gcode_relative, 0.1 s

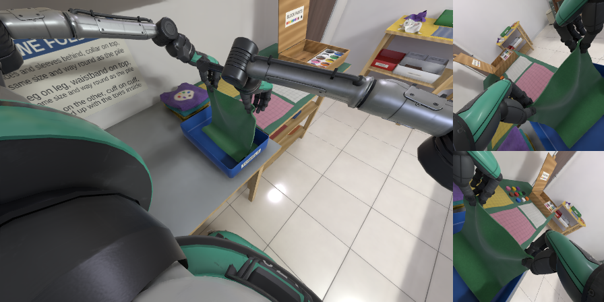R 487 201 207, 6 0 -100, 100 5 6, 0, tips 16 41 125, 23 52 126, 5 49 125, -13 47 122, -27 48 110. L 535 382 205, 4 -3 -100, -84 55 -5, 0, tips 18 -40 124, 21 -53 126, 5 -48 126, -12 -47 122, -28 -49 109. Base. Head 32 49. Camera 110 41 527, 48 35 -81, 52 -85 -5

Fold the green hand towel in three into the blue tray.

T1 G91 G1 X3.3 Y-1.5 Z-2.7 A0.1 B0.3 C0.0 S0.0
T2 G91 G1 X3.0 Y-0.9 Z-2.0 A0.3 B0.4 C0.0 S0.0
